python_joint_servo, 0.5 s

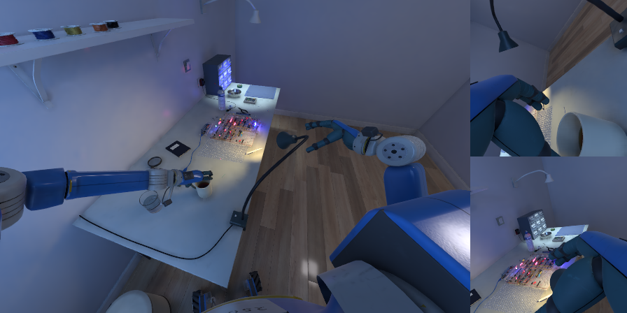R joints -8 36 38 128 70 -68 47, 479 -380 408, 47 69 -54, 86 -49 12, 96, tips 15 -12 123, 21 106 124, 4 106 125. L joints 75 46 -105 90 25 0 29, 595 27 139, 42 -13 -90, -6 98 -17, 96, tips 15 10 123, 21 -103 125, 4 -104 125. Torso joints 699. Base. Camera 132 -23 742, 68 -18 -71, -26 -97 0
right.servo_j([-0.134, 0.630, 0.664, 2.233, 1.216, -1.187, 0.823])
right.gripper.move(0.096)
right.move_thumb(0.015, -0.012, 0.123)
right.move_index(0.021, 0.106, 0.124)
right.move_middle(0.004, 0.106, 0.125)
left.servo_j([1.310, 0.797, -1.840, 1.574, 0.437, -0.008, 0.498])
left.gripper.move(0.096)
left.move_thumb(0.015, 0.010, 0.123)
left.move_index(0.021, -0.103, 0.125)
left.move_middle(0.004, -0.104, 0.125)
torso.move(0.699)
base.move(0.000, 0.000, 0.000)

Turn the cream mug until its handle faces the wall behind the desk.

left.servo_j([1.645, 0.975, -2.053, 1.755, 0.525, 0.092, 0.604])
left.move_index(0.021, -0.104, 0.125)
